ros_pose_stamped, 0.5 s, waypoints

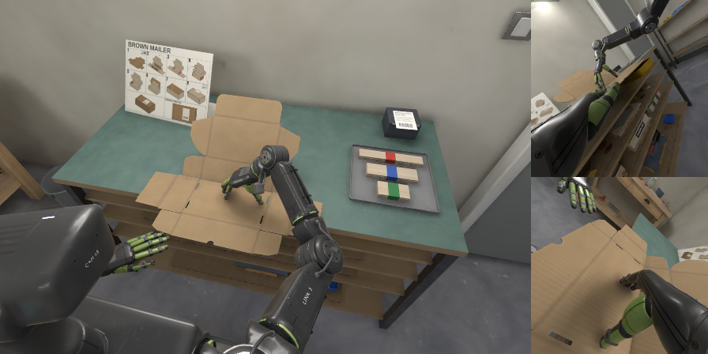R 549 -51 816, 0 -2 -100, 2 100 -2, 96, tips 15 -12 123, 21 106 124, 5 106 123, -12 107 121, -28 104 102. L 286 174 753, 34 -40 -85, -58 62 -53, 28, tips 56 -104 74, 26 -141 100, 5 -153 102, -18 -145 97, -40 -121 88. Base. Camera -10 -272 1564, 66 17 -73, 23 -97 -2
right_pose: {position: {x: 0.5491, y: -0.0510, z: 0.8161}, orientation: {x: 0.008, y: 1.000, z: -0.010, w: 0.003}}
right_gripper: {position: 0.0960}
right_thumb: {thumb_x: 0.0151, thumb_y: -0.0123, thumb_z: 0.1229}
right_index: {index_x: 0.0214, index_y: 0.1061, index_z: 0.1241}
right_middle: {middle_x: 0.0048, middle_y: 0.1062, middle_z: 0.1230}
right_ring: {ring_x: -0.0125, ring_y: 0.1067, ring_z: 0.1215}
right_little: {little_x: -0.0280, little_y: 0.1045, little_z: 0.1021}
left_pose: {position: {x: 0.2856, y: 0.1744, z: 0.7528}, orientation: {x: -0.353, y: 0.894, z: -0.261, w: 0.090}}
left_gripper: {position: 0.0284}
left_thumb: {thumb_x: 0.0557, thumb_y: -0.1038, thumb_z: 0.0741}
left_index: {index_x: 0.0265, index_y: -0.1411, index_z: 0.1001}
left_middle: {middle_x: 0.0045, middle_y: -0.1533, middle_z: 0.1019}
left_ring: {ring_x: -0.0179, ring_y: -0.1448, ring_z: 0.0973}
left_little: {little_x: -0.0397, little_y: -0.1210, little_z: 0.0877}
base: {forward: 0.0000, left: 0.0000, turn_left: 0.000}

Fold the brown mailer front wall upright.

right_pose: {position: {x: 0.5484, y: -0.0535, z: 0.7994}, orientation: {x: 0.009, y: 0.999, z: -0.031, w: -0.006}}
right_thumb: {thumb_x: 0.0149, thumb_y: -0.0123, thumb_z: 0.1229}
right_index: {index_x: 0.0213, index_y: 0.1061, index_z: 0.1244}
right_middle: {middle_x: 0.0026, middle_y: 0.1071, middle_z: 0.1271}
right_ring: {ring_x: -0.0127, ring_y: 0.1064, ring_z: 0.1219}
right_little: {little_x: -0.0277, little_y: 0.1047, little_z: 0.1017}
left_pose: {position: {x: 0.2836, y: 0.0671, z: 0.7202}, orientation: {x: -0.378, y: 0.878, z: -0.274, w: 0.110}}
left_gripper: {position: 0.0281}
left_index: {index_x: 0.0268, index_y: -0.1435, index_z: 0.0970}
left_middle: {middle_x: 0.0045, middle_y: -0.1536, middle_z: 0.1018}
left_ring: {ring_x: -0.0177, ring_y: -0.1450, ring_z: 0.0971}
left_little: {little_x: -0.0397, little_y: -0.1201, little_z: 0.0877}
base: {forward: 0.0001, left: 0.0001, turn_left: 0.001}
